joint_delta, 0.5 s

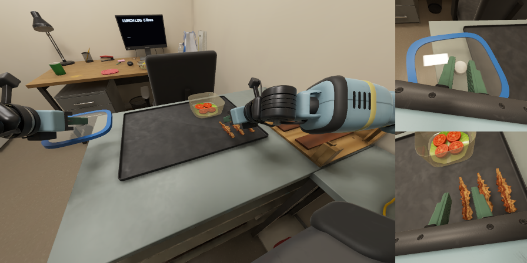R joints 137 68 -98 128 -131 67 70, 577 -305 80, 74 -1 -67, -2 -100 0, 38. L joints 118 49 -70 105 -122 60 37, 680 191 131, 74 -31 -59, -38 -92 0, 22. Torso joints 245. Base. Head -22 41. Camera 240 -31 373, 70 -28 -66, -37 -93 0

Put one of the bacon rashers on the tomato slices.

R466482476470455466518500 L495500498499496496501492 T504 B500500500
